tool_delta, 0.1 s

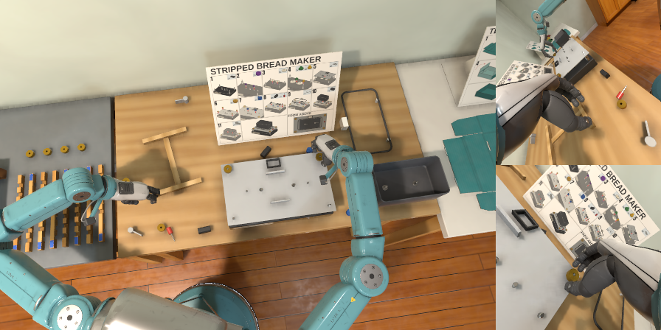R 230 1087 395, 0 100 0, -35 0 94, 34, tips 16 22 125, 23 71 125, 6 71 125. L -316 1052 241, 0 100 0, -98 0 -20, 34, tips 16 -22 125, 24 -71 126, 6 -71 125. Base. Camera 1195, 0 95 32, 100 0 0

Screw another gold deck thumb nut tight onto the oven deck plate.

R500500500500500498501t500500500i500500501m500500500 L500500500500500500499t500500500i500500500m500499500 B500500500
